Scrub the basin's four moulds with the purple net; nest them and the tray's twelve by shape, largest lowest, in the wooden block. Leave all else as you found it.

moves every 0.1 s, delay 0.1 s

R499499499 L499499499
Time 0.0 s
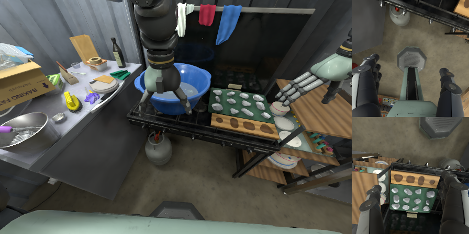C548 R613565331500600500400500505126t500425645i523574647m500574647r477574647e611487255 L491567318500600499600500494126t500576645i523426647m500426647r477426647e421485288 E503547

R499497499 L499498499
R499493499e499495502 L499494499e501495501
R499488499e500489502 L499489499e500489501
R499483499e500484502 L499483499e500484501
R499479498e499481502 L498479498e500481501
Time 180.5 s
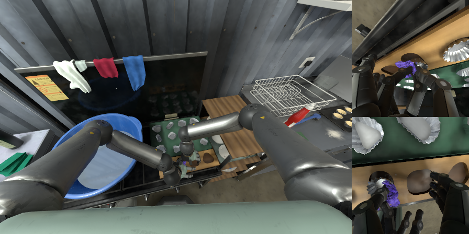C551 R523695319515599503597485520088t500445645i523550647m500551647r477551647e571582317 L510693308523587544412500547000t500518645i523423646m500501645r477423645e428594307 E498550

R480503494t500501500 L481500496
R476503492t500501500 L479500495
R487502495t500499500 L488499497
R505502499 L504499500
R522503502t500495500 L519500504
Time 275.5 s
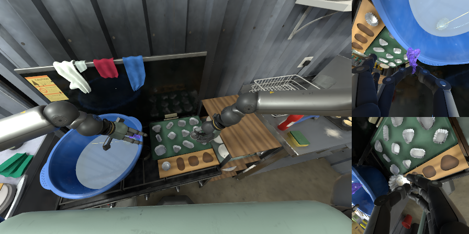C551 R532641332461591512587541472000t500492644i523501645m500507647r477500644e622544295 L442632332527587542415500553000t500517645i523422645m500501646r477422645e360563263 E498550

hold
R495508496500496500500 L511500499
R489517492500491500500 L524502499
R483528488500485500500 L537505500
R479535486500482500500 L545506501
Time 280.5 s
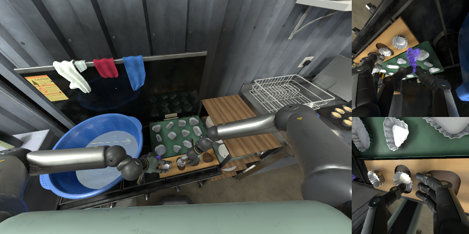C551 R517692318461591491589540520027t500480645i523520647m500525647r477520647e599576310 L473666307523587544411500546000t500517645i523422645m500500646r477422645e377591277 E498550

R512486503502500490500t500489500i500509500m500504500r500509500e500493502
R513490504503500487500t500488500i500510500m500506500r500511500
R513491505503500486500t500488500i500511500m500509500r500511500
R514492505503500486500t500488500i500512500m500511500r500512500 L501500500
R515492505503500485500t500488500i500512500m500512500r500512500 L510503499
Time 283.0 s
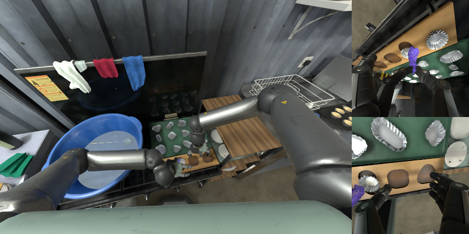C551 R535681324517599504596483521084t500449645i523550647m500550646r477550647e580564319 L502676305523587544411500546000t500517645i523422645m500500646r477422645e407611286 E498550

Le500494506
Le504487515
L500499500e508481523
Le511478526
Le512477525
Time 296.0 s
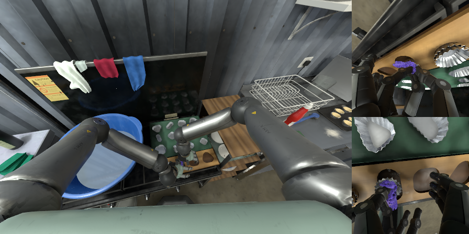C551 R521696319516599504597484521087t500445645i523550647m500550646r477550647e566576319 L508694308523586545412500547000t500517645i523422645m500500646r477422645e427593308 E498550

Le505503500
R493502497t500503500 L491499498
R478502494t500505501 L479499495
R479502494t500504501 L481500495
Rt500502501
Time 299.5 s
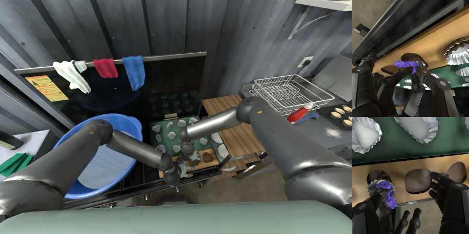C551 R523695319515599504597484520089t500444644i523550647m500550646r477550647e567576319 L509694308523587544412500547000t500517645i523422645m500500646r477422645e427594307 E498550

R479501494t500504501 L481499495
hold
R510502500 L509500502e507502501
R526502504t500497500 L522500504e516507499
R525502504 L519499503e514506499
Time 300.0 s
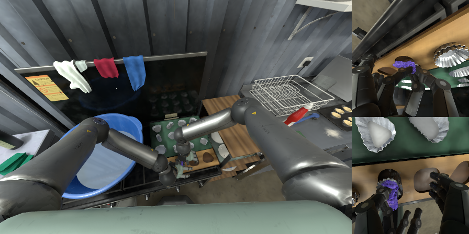C551 R520695318516599504596484521083t500449645i523550647m500550646r477550647e563577319 L507694308523586545412500547000t500517645i523422645m500500646r477422645e425591308 E498550

R512502501 Le504503499
R493502497 L491500498
R478502494t500505501 L479500495
R479502494 L481499496
R491502497
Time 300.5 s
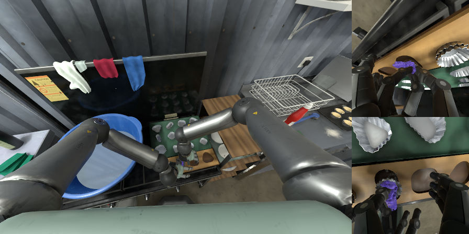C551 R517695318516599504597484521082t500450645i523550647m500550646r477550647e562578319 L504694307523586545412500547000t500517645i523422645m500500646r477422645e424591308 E498550

R511502501 L509499501
R526502504 L522500504e515508499
R524502503t500499500 L520500503e514507499
R512502501t500501500 L508499500e506502500
R493502498 L491499498
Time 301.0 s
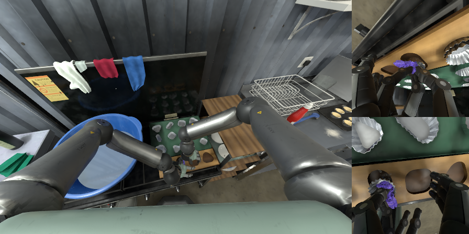C551 R523695319515599504597485520088t500444645i523550647m500550646r477550647e567576319 L509694308523587544412500547000t500517645i523422645m500500646r477422645e427593307 E498550

R478502494t500505500 L478499495
R479502494 L480499495
Rt500501500 L492500498
R511501501t500499501 L509500502
R526502504 L522499504
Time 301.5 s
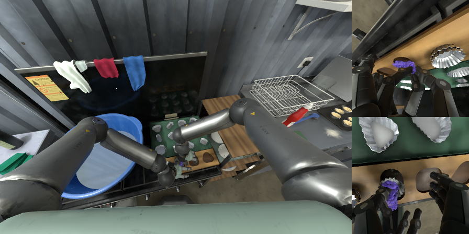C551 R517695318516599504596484521082t500451644i523550647m500550646r477550647e562578319 L504694307523586545412500547000t500517645i523422645m500500646r477422645e424591308 E498550

R524502503t500498501 L520499503
R513502501
Rt500503501
Rt500506501
Rt500507501
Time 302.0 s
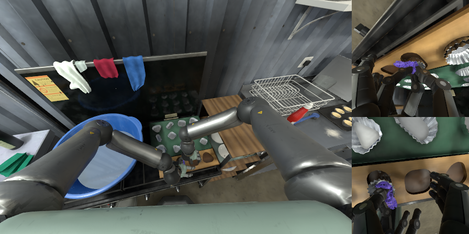C551 R523695319515599504597484520089t500444645i523550647m500550646r477550647e568576319 L510694309523586545412500547000t500517645i523422645m500500646r477422645e428594307 E498550

hold
Rt500508500
hold
Rt500509500 L501500499
Rt500509501
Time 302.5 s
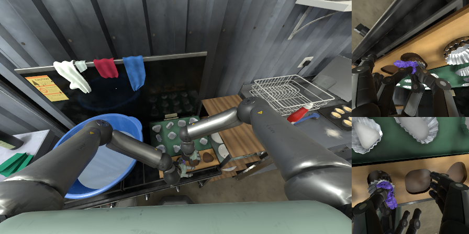C551 R523695319515599504597485520088t500445644i523550647m500550646r477550647e568576319 L509694309523586545412500547000t500517645i523422645m500500646r477422645e427594307 E498550

Rt500509501
Rt500509501
Rt500509501
Rt500510501
hold
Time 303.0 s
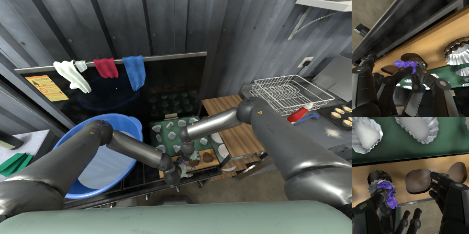C551 R523695319515599504597484520087t500446645i523550647m500550646r477550647e568576319 L510694308523586545412500547000t500517645i523422645m500500646r477422645e428594307 E498550

R502502499t500510501 L498500499
R489502496 L488500497e493492503
R479502494 L479499495e488488504
R483502495 L484499496
R497501498t500500501 L497499498
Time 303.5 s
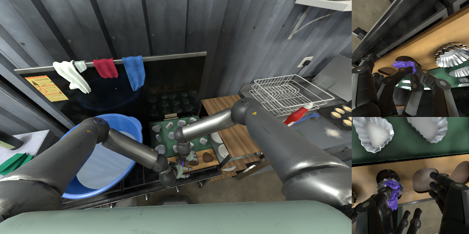C551 R517695318516599504596484521076t500457645i523550647m500550646r477550647e562578319 L504694307523586545412500547000t500517645i523422645m500500646r477422645e424591308 E498550

R516501501t500497500 L513499502
R527502504t500495500 L522499504
R521502503t500495500 L516499502
R507502500t500497500 L503500500
R489502497 L487500497
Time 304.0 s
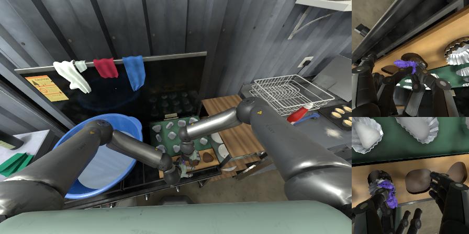C551 R522695319515599504597484520087t500446645i523550647m500550646r477550647e567577319 L509694308523587544412500547000t500517645i523422645m500500646r477422645e427594307 E498550

R478502494 L478499495
R482502494 L484499496
R496502497 L497500499
R515502502t500496500e506496501 L513499502e510504500
R527502504 L522499504e516507499
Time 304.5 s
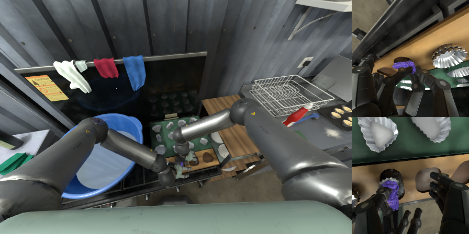C551 R518695318516599504597484521082t500450645i523550647m500550646r477550647e563578319 L505694308523586545412500547000t500517645i523422645m500500646r477422645e424591308 E498550

R521502503t500497500 L517500503e512506499
R507502500t500500501 L504500500e502501500
R488502496t500502501 L487499496e491495501
R477502494t500503501 L478499495e486490502
R481502495t500502501 L483499496e490492502
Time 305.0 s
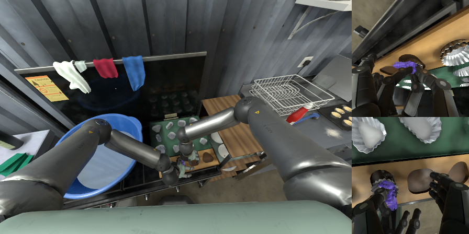C551 R518695318516599504597484521085t500448645i523550647m500550646r477550647e563577319 L505694308523587545412500547000t500517645i523422645m500500646r477422645e424592308 E498550

R496502498 L497500499
R515502502 L513500502
R526502504t500497500 L522499504
R522502503 L517499503
R507502500 L504499500
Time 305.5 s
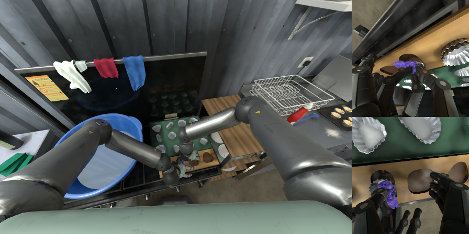C551 R523695319515599504597485521088t500444645i523550647m500550646r477550647e567576319 L509694309523587544412500547000t500517645i523422645m500500646r477422645e427594307 E498550

R488502496t500503500 L487500497
R477502493t500505500 L478500495
R481502494 L483499496e491491503
R496502498 L497499498e500496502
R515502502 L514499502e509505499
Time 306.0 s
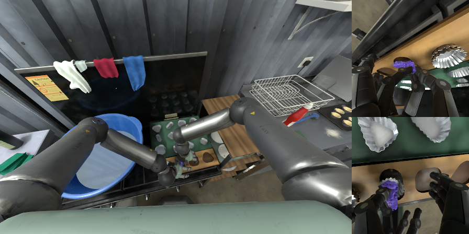C551 R517695318516599504596484521082t500450645i523550647m500550646r477550647e562577319 L504694307523586545412500547000t500517645i523422645m500500646r477422645e425591308 E498550

R527502504t500498501 L522500504e514509498
R521502503t500499501 L517500502e511506499
R507502500 L504499500
R488502496 L487499497
R477502494t500505501 L477499495
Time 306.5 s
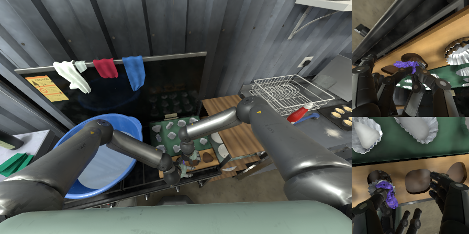C551 R521696319515599504597484521086t500447645i523550647m500550646r477550647e565576319 L507694308523587544412500547000t500517645i523422645m500500646r477422645e426593307 E498550

R482502495 L483499496
R496502498 L497500499
R516502501 L514500502
R527502504t500498500 L523500504
R521502503 L517499503
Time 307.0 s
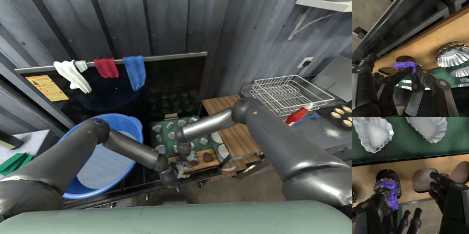C551 R521695319516599504597484521085t500448645i523550647m500550646r477550647e564577319 L508694308523586545412500547000t500517645i523422645m500500646r477422645e426592308 E498550

R507502500 L503499500
R488502496 L486500496e493492503
R477502494t500505500 L478500495e488488504
R482502495 L484499496e491492503
R497502498 L497499499
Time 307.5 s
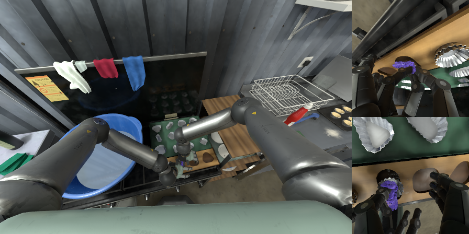C551 R517695318516599504596484521082t500451645i523550647m500550646r477550647e562577319 L504694307523586545412500547000t500517645i523422645m500500646r477422645e424591308 E498550

R516502501 L513499502
R527502504t500498500 L523499504
R521501503t500499500 L517500502
R507502500 L503500500
R488502496t500503501 L487499497
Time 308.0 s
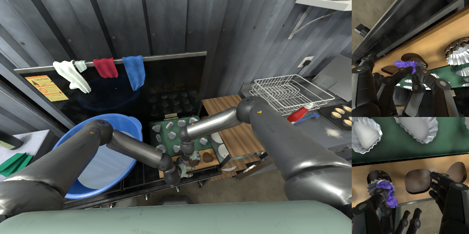C551 R523695319515599504597484520089t500444644i523550647m500550646r477550647e567576319 L509694308523587544412500547000t500517645i523422645m500500646r477422645e427594307 E498550

R477501494t500505501 L478499495
R481501495t500503501 L483499496
R496502498 L497500499e500496502
R516502501t500498501 L514500502e511503500
R527502504 L523499504e515508498
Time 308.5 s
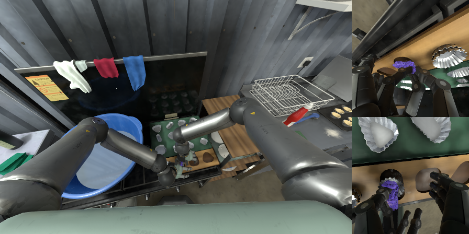C551 R519695318516599504596484521083t500449645i523550647m500550646r477550647e564577319 L506694308523586545412500547000t500517645i523422645m500500646r477422645e426592308 E498550

R521502503 L517499502e510507498
R507502500 L503500500e502501500
R488502496 L486500497e491494502
R477502493 L478499495e486490503
R482502494t500503500 L484499496
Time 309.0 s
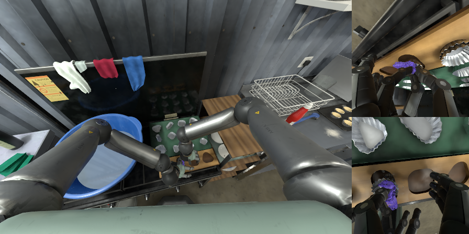C551 R519695319515599504597484520084t500448645i523550647m500550646r477550647e565577319 L506694308523587545412500547000t500517645i523422645m500500646r477422645e426593307 E498550

hold
Rt500498500
Rt500496500
Rt500496500
Rt500496500
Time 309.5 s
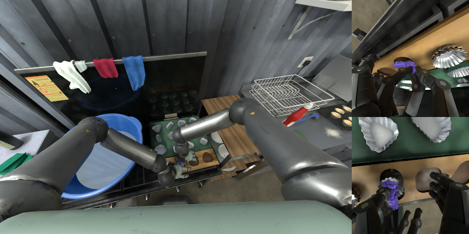C551 R516695318516599504597484521082t500450645i523550647m500550646r477550647e561578319 L503694307523586545412500547000t500517645i523422645m500500646r477422645e424591308 E498550

Rt500496500
Rt500495500
R509502501 L508499501
R523502504t500494499 L519499504
R525502504 L520500503
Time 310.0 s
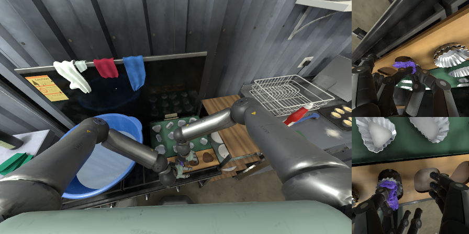C551 R519695318516599504596484521086t500447645i523550647m500550646r477550647e563577319 L506694308523586545412500547000t500517645i523422645m500500646r477422645e425592308 E498550

R514502501t500499500 L511500501
R497502498t500503501 L495499499
R480501495t500504501 L480499496
R477501494t500504501 L479499495
R487502495t500502501 Le496493503
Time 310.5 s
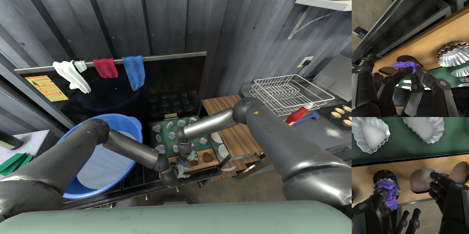C551 R518695318516599504597484521085t500447645i523550647m500550646r477550647e562577319 L504694307523586545412500547000t500517645i523422645m500500646r477422645e424592307 E498550

R506502499t500501501 L506500500
R523502503t500498501 L520500504
R526502504 L520500503
L511499501
R497502498 L495499499
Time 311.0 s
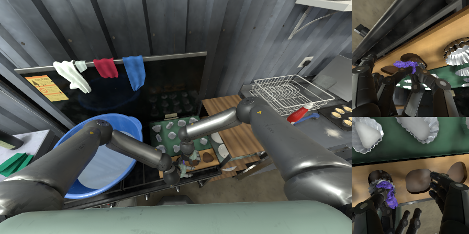C551 R523695319515599504597485520089t500443645i523550647m500550646r477550647e567576319 L509694308523587544412500547000t500517645i523422645m500500646r477422645e427594307 E498550

R480502495t500505500 L480500496
R478502494t500505500 L479500495
R487502495 L489499497
R506502499 L506499500e505500501
R524502503t500498500 L520499503e515506500
